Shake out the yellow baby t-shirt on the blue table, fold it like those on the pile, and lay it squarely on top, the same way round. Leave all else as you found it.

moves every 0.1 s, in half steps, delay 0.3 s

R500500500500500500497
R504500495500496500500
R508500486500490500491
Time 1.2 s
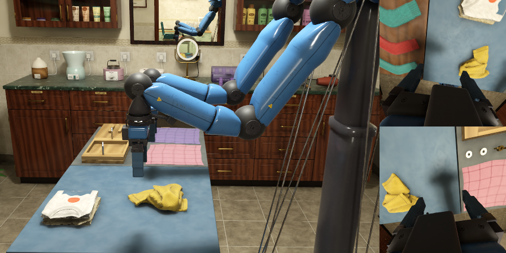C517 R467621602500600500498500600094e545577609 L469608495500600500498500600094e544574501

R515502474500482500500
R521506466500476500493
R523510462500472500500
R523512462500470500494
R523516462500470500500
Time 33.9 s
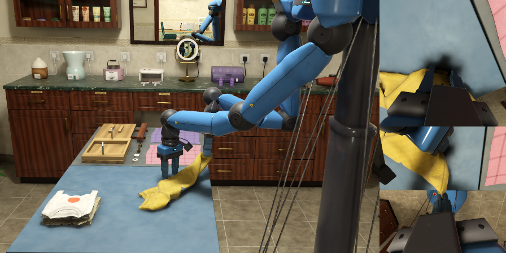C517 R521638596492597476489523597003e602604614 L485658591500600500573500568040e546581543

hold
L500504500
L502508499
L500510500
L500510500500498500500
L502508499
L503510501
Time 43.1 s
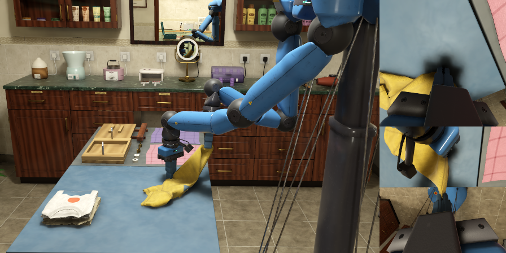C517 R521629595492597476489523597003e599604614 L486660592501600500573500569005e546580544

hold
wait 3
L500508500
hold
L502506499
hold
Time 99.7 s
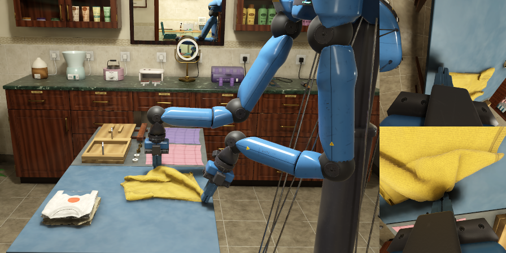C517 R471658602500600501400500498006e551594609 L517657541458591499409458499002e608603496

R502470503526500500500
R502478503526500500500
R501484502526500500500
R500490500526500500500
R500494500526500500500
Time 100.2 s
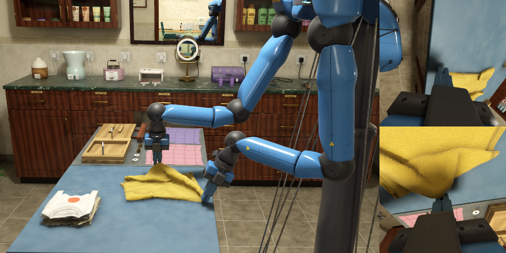C517 R472650603500598521400500498006e551594605 L517657541458591499409458498002e608603496

R500494500526498500500
R502492499526500500500
R502492499526500500500
R501494497527500502500
R500494496527500502500
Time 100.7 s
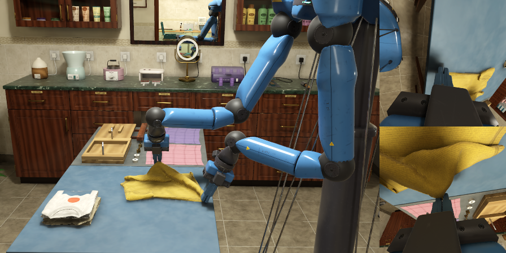C517 R472648603499590544400500498006e549592600 L517657541458591499409458499002e608603496

R501494494526500500500
R501492494526500500500
R501494494526500500500
R500494493524500501500
R500494493519500500500
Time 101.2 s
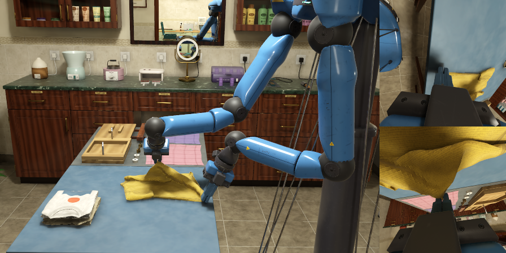C517 R472646602499576565400500498006e545589593 L517657541458591499409458498002e608603496

R501496494514498500500
hold
R500498500502500499500
hold
R500500500500500500500
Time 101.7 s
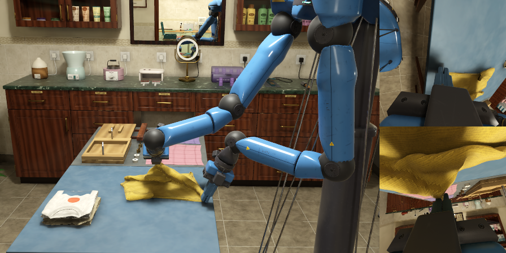C517 R472645601498562578400500497006e542586589 L517657541458591499409458498002e608603496

hold
hold
R500502493
R501506487497500499500
R499508479493502500500
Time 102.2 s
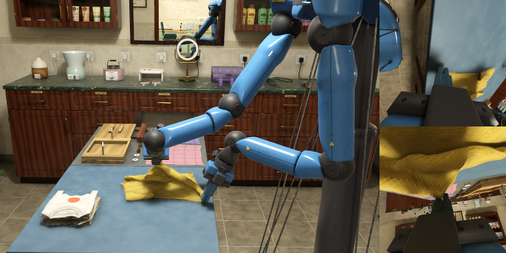C517 R472645601498562578400500498006e542585588 L517657541458591499409458498002e608603496

R499510475491502501500
R499510472488500500500
R501512471487500499500
R501514471486500500500
R499514472484500501500
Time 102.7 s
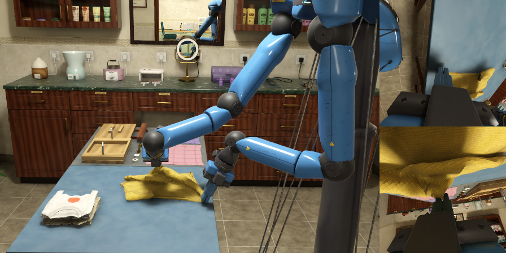C517 R472647596499566575400500498006e540583586 L517657541458591499409458498002e608603496

R500512477484500501500
R499508484488500500500
R500504493
R501502497497500499500
hold
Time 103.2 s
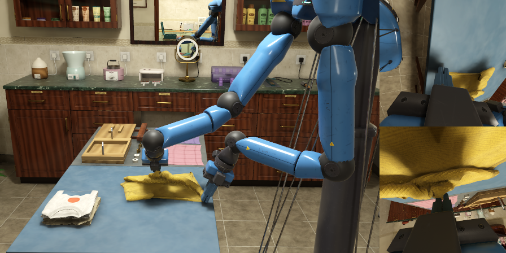C517 R472650589499576566400500498006e541583586 L517657541458591499409458498002e608603496

hold
hold
R500498500500500500514
hold
hold
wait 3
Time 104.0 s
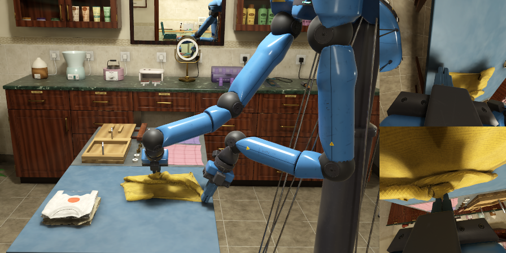C517 R472651588499577564400500498006e541583586 L517657541458591499409458498002e608603496

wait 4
R501488502
R501474502500500500503
R500468504493500500500
R501468506486500500505
R505472511478500499500
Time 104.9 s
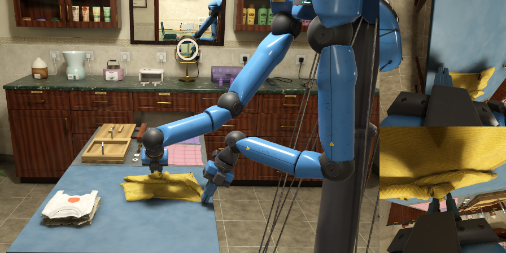C517 R472649588499577564400500498020e542584587 L517657541458591499409458498002e608603496

R506478513472500501500
R507482515471500499500
R508484516471500499503
R506488517471500499500
R506494517471500499500
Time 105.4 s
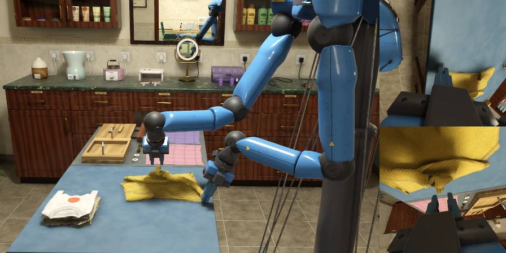C517 R473642590499587548400499498025e548591595 L517657541458591499409458498002e608603496

R504498518469500500500
R504504518469500500500
R503508517471500499500
R503512517473500498503
R502512515476500499500
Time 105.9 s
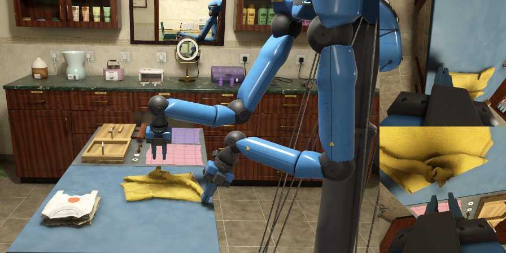C517 R475640595499598522400499498028e552595603 L517657541458591499409458498002e608603496

R502512511483500499500
R501506506491500501500
hold
hold
hold
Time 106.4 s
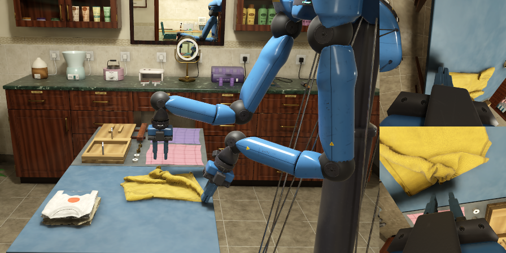C517 R475643599500600501400500498031e554596608 L517657541458591499409458499002e608603496

hold
hold
R499506498500496500500
R501514497499490498500
R501522497499486498500
R500526496500482500500
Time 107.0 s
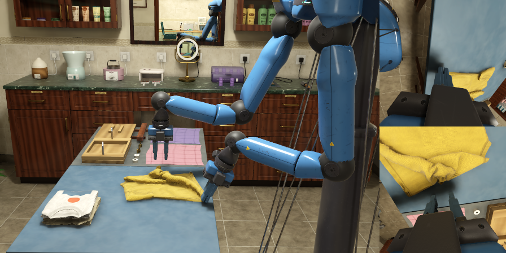C517 R475643599499600500400499497031e554596608 L517657541458591499409458499002e608603496

R501528494502482499500
R501528494502482499497
R500528496500486500497
R501528494498492501500
R503530493
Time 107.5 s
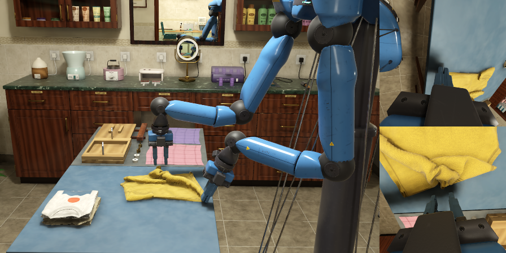C517 R475650598501600501402501483031e554596608 L517657541458591499409458498002e608603496

R503528493500498500500
R501522494
R500514496
R501506497
hold
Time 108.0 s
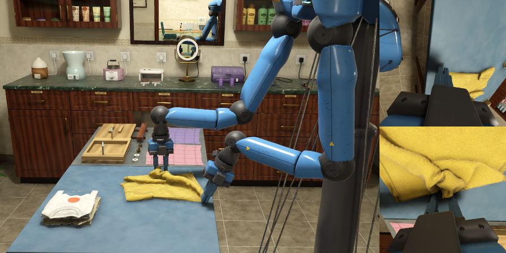C517 R476658596501600500403501477028e554596608 L517657541458591499409458499002e608603496

hold
R500500500
hold
R500500500500500500491
hold
hold
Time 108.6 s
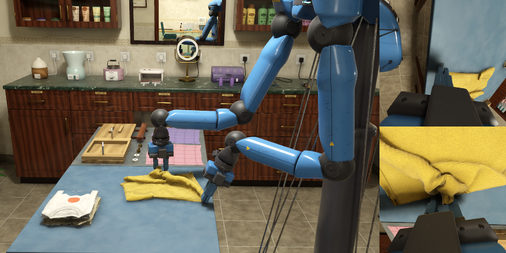C517 R476659596501600500403501477028e554596608 L517657541458591499409458498002e608603496

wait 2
R500498500500500500503
R500500500500500500494
R500500500
R500500500500500500490
R500498500500500500490
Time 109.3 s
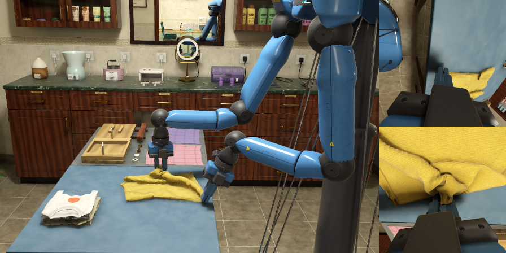C517 R476659596501600500403501477022e554596608 L517657541458591499409458498002e608603496

hold
R500500500500500500503
R500500500500500500496
hold
hold
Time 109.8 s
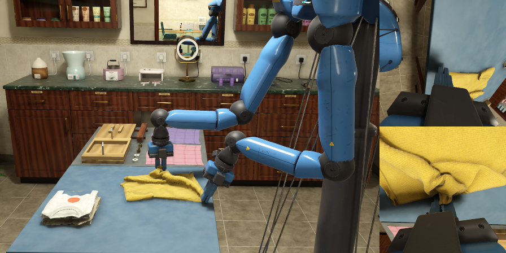C517 R476659596501600500403501477015e554596608 L517657541458591499409458498002e608603496

hold
R502500499500500500503
hold
hold
R500498500500500500495
hold
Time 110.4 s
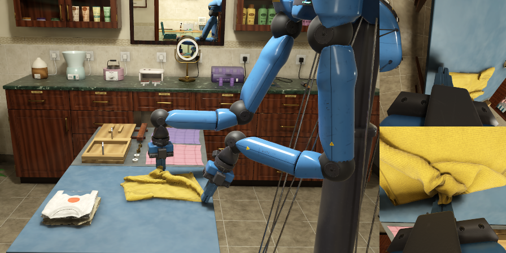C517 R476659596501600500403501477006e554596608 L517657541458591499409458498002e608603496

hold
R500500500
hold
hold
hold
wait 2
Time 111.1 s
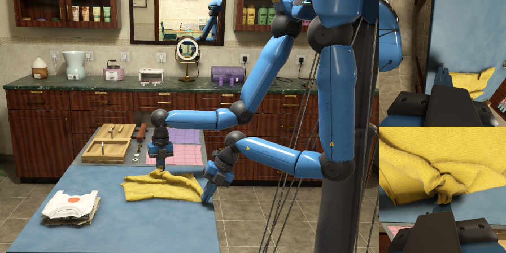C517 R476659596501600500403501477002e554596607 L517657541458591499409458498002e608603496

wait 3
R499496506
R497490511
R495486515
R494484518501502502500
R492484521501504502500
R492488524500506500500
R490488522500510500500
R489490521500512500500
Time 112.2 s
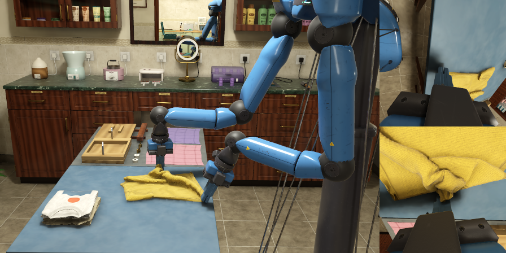C517 R474656599500600500403500478002e554596609 L517657541458591499409458498002e608603496

R488490522500510500500
R486490523500510500500
R486490523500510500500
R484492524500510500500
R483494522500510500500
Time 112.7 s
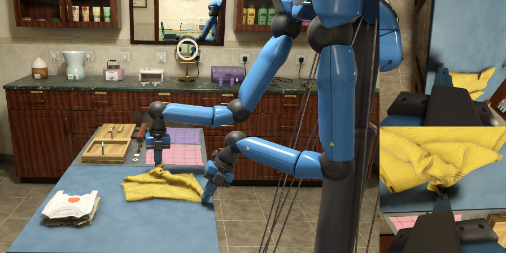C517 R471653605500600500401500486002e551594611 L517657541458591499409458498002e608603496

R482494521500510500500
R486496518500510500500
R490498514
R494498506500504500500
hold
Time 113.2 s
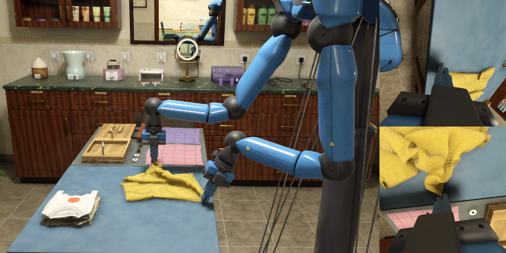C517 R467651612500600500400500496002e547592613 L517657541458591499409458498002e608603496

hold
R500500500
L500500500500500500514
hold
hold
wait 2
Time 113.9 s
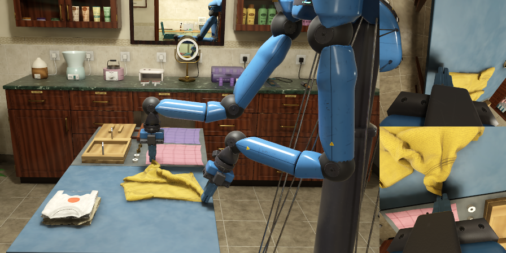C517 R466651613500600500400500498002e546592613 L517657541458591499409458499002e608603496

hold
L500498500500500500504
L501498497
L501498494
L502496492
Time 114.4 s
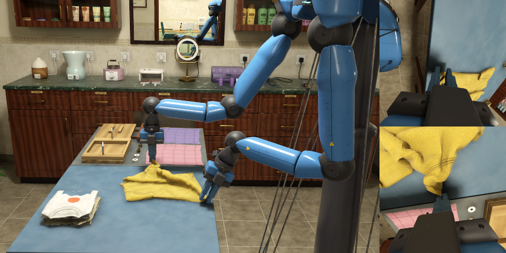C517 R466651613500600500400500498002e546592613 L517657541458591499409458499020e607603496

L505494490
L509486487
L509476487500500500506
L502460492
L498452497
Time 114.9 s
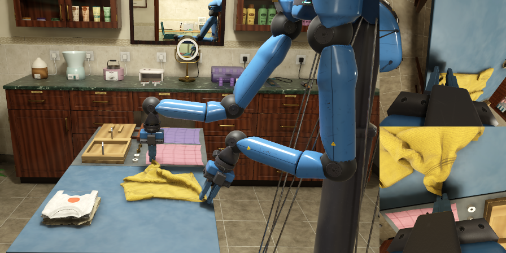C517 R466651613500600500400500498002e546592613 L518656539458591499409458499020e610603495

L497468499
hold
L500498500
hold
hold
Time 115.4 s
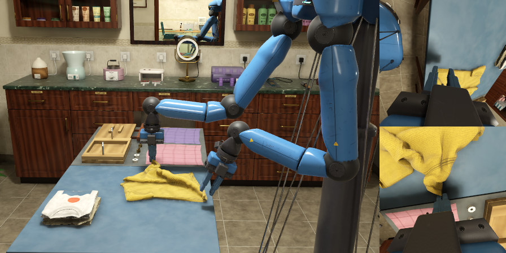C517 R466651613500600500400500498002e546592613 L518647538458591499409458499026e610602496

hold
L492494503497506499500
L483488506494512499500
L472484508492520495500
L468480508490526495503
L464478511490528495500
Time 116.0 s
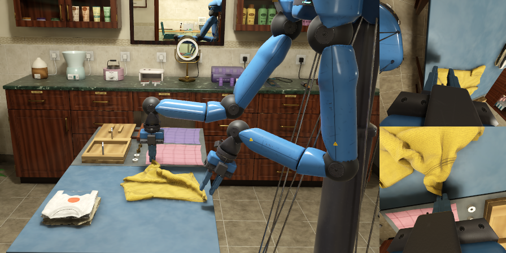C517 R466651613500600500400500498002e546592613 L517646538458591499409458502026e608603497

L462478512490528495500
L461480510490528495500
L464482511490528495500
L464486511488528496500
L462488512487528494500
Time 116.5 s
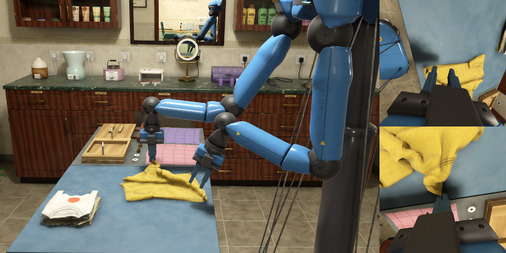C517 R466651613500600500400500498002e546592613 L507640541462593500411464528029e597604504

L462490512489528493500
L461492513490528495500
L462496512491530496500
L462498512491530496500
L461498513493528497500
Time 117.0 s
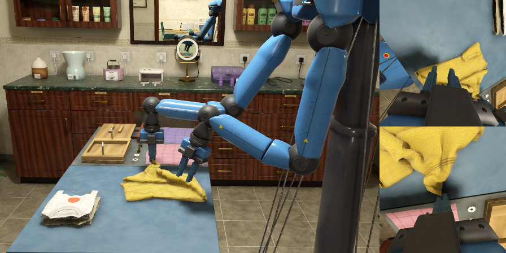C517 R466651613500600500400500498002e546592613 L497637544468595500421473555029e584604511

L462500514493530497500
L462500514493530497500
L461500513493530497500
L461502513493530497500
L462504514494530499503
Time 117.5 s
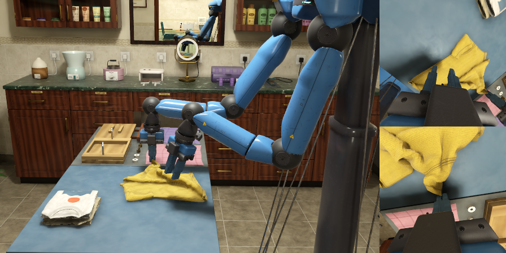C517 R466651613500600500400500498002e546592613 L486637547471596501439481577029e572601515

L460504515494530499500
L460504515492530498500
L460506515492530498500
L460508515493530497500
L461508513493528497500
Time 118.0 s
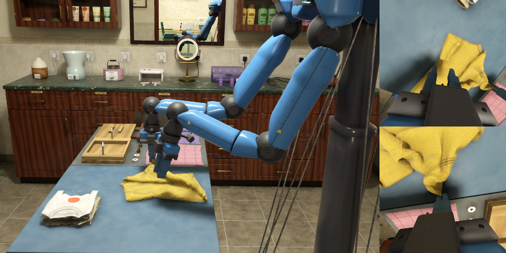C517 R466651613500600500400500498002e546592613 L475638551474597503463487592032e561597519

L462510514494528499500
L460512515494530499500
L462514514493530497500
L468512513494524499500
L478508509497516499500
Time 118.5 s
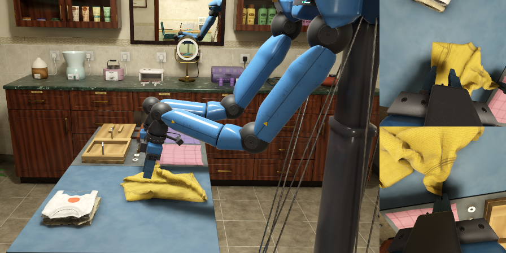C517 R466651613500600500400500498002e546592613 L464641555478597503490494599032e550591524

L489504505497508499500
hold
hold
hold
L498504497499498498500
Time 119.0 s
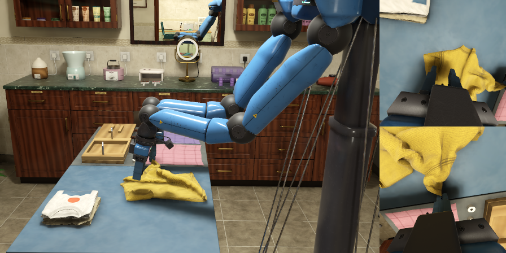C517 R466651613500600500400500498002e546592613 L458644558480598503506499600032e544586526

L493510493498496497500
L491516489497494495500
L490522487496492493503
L493526488495492492500
L494524490495492492500
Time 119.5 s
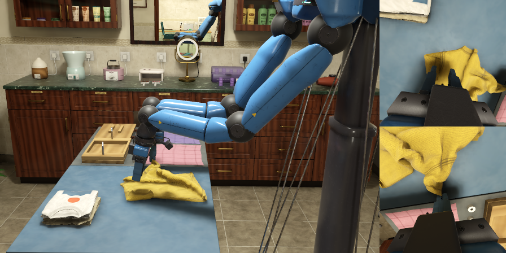C517 R466651613500600500400500498002e546592613 L457645557481598501504500600032e541584526

L495526492494494494500
L496526490496496498503
L499528494499498498500
L498526497
L499522498
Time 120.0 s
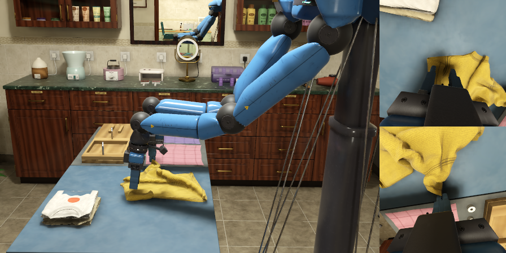C517 R466651613500600500400500498002e546592613 L455653554488599495498505600035e534578528

L500516500
L500508500
L500502500500500500497
hold
hold
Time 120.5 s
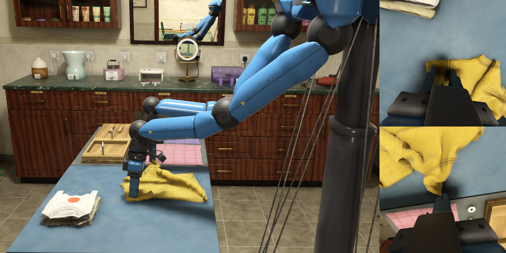C517 R466651613500600500400500498002e546592613 L454659553489599495497505600035e532575529

L502500499500500500508
hold
hold
hold
hold
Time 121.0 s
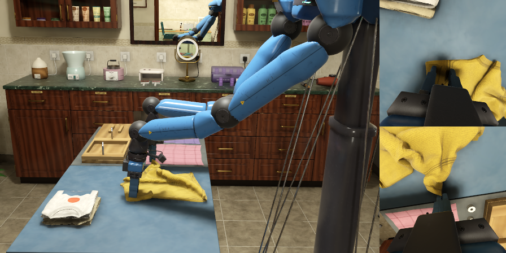C517 R466651613500600500400500498002e546592613 L454659553489599495497505600032e532575529

hold
L502498499500500500494
L501498497500500500490
L500500496
L499500494500500500490
L501500494
L501500494500500500490
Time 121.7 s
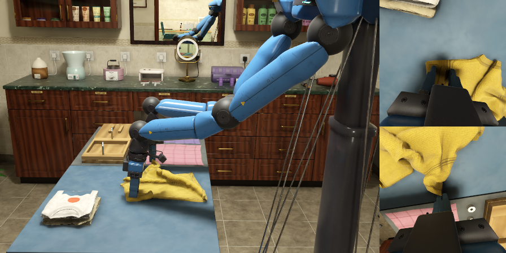C517 R466651613500600500400500498002e546592613 L454659553489599495497505600033e532576529

L500500496501500502490
L500498496501500502490
L501498494
L501500494500500500491
L501500494500500500494
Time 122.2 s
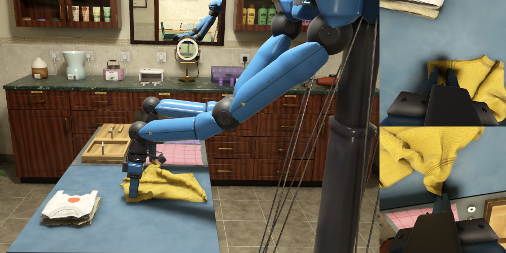C517 R466651613500600500400500498002e546592613 L454659551488599495497504600023e533577528

L500500496500502500494
L501500497
hold
hold
hold
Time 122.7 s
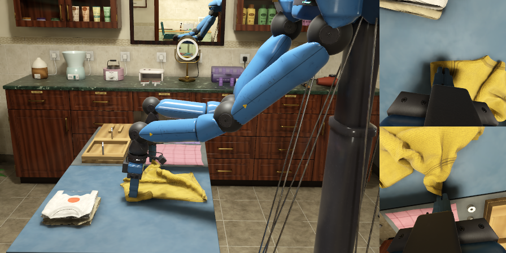C517 R466651613500600500400500498002e546592613 L454659550488599496498504600005e534578527

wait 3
R500498500 L501492497499498498500
R500496500 L502482492
R500492500 L500474486
R499490498501498502500 L503470482
R499488498502498503500 L503468479498500501500
R499486498500500504500 L503472479499500503500
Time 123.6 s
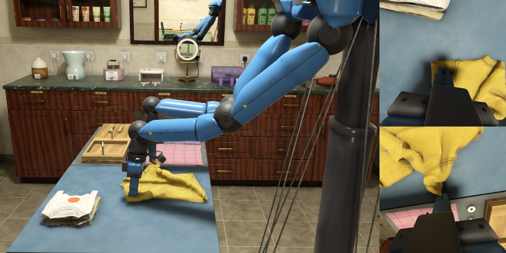C517 R466651613500600500400500498002e546592613 L455656549489599495497505600005e535579526

R497484499500500507500 L504474476502500503500
R497484499499500510500 L506476472503500505500
R499482498499500510500 L507478470501500506500
R499482498499500510500 L509478469501500506500
R497480499499500510500 L509478469503500505500
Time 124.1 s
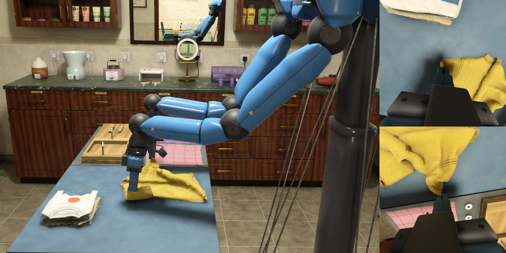C517 R465647613495600500400495497002e548593613 L455648543487599496497504600005e540585521

R497480499499500510500 L510480468503500505500
R497480499500500512500 L510480470503500505500
R497478499500500512500 L511478472501500506500
R499478498501502509500 L509476473500500507500
R499478498501502509500 L510476475500500507500
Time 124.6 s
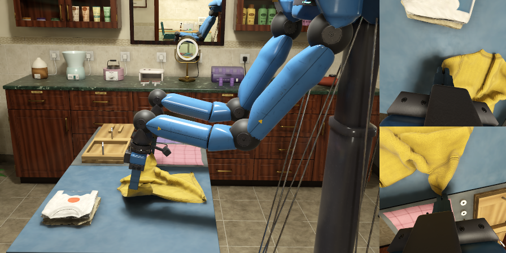C517 R464642612486599500401486497002e552595613 L458643534481598498497501600005e547590516

R499478498499500510500 L510474475500500507500
R501476497499500510500 L512474474500500507500
R502476499499500510500 L512474474500500507500
R502474499499500510500 L513474475500500507500
R502472499499500510500 L513472475501500509500
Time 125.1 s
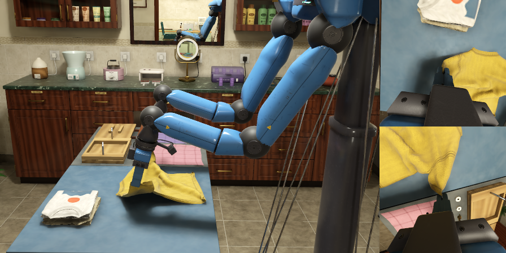C517 R464636612476597500403476498002e556597613 L461636527474597499497500600005e553594513

R502472499501500509500 L514474477501500509500
R503474498501500509500 L514474477498500508500
R502474496499500510500 L515474479498500508500
R501476497499500510500 L513478483
R502482499 L509484487500500504500
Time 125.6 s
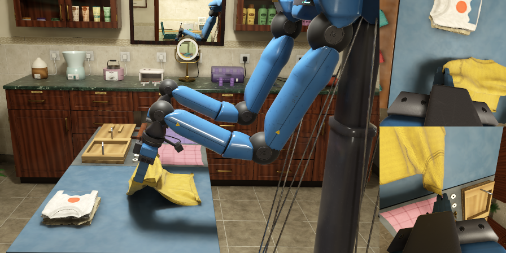C517 R464629612468595500405468498002e560598613 L464629520467594499497500600005e560597510

L503490493
R500498500501500502500
hold
hold
hold
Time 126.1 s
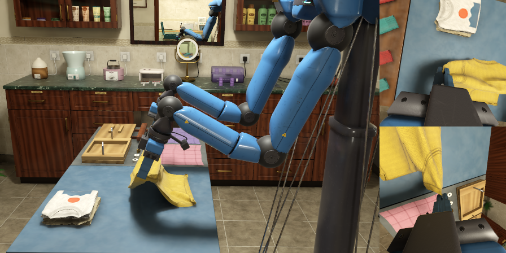C517 R465624611463593499407463498002e561599613 L467624516463593499497500600005e563599509

hold
hold
hold
hold
hold
